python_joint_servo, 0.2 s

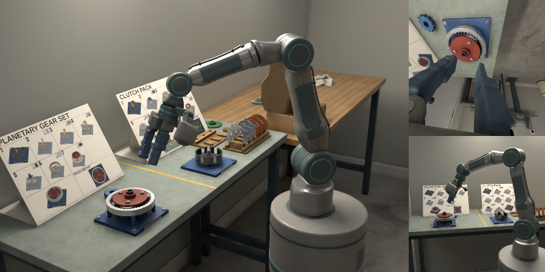R joints -44 8 100 14 49 -32, 409 424 196, 17 42 -89, -93 37 0, 41. Torso joints 19. Base. Camera -450 1593 838, 46 -81 -36, -87 -49 -2
arm.servo_j([-0.760, 0.133, 1.738, 0.252, 0.853, -0.564])
arm.gripper.move(0.041)
torso.move(0.019)
base.move(0.000, 0.000, 0.000)

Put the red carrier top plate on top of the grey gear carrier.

finish()
